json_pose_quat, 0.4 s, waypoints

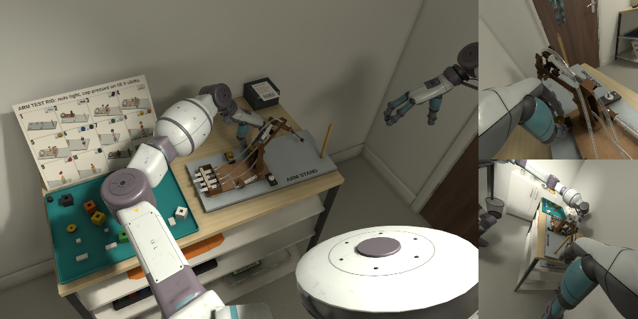R 804 -449 223, 0 0 -100, 9 100 1, 119, tips 21 -14 152, 30 130 154, 6 130 155. L 873 71 63, -17 -6 -98, -31 95 -1, 16, tips 25 -38 153, 33 -75 154, 8 -73 152. Base. Camera -36 240 1015, 66 -9 -75, -10 -99 4
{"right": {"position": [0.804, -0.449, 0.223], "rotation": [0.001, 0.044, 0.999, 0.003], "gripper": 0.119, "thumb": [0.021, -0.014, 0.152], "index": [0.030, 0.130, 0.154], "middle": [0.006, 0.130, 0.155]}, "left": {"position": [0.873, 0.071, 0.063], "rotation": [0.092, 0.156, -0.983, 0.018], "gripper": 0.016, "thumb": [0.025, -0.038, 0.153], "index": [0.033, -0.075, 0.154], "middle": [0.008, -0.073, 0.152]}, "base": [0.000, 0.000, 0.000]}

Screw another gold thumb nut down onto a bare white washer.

{"right": {"position": [0.805, -0.449, 0.222]}, "left": {"position": [0.874, 0.066, 0.065], "rotation": [0.097, 0.053, -0.994, 0.008], "gripper": 0.001, "thumb": [0.019, -0.065, 0.143], "index": [0.032, -0.065, 0.150], "middle": [0.008, -0.069, 0.150]}}
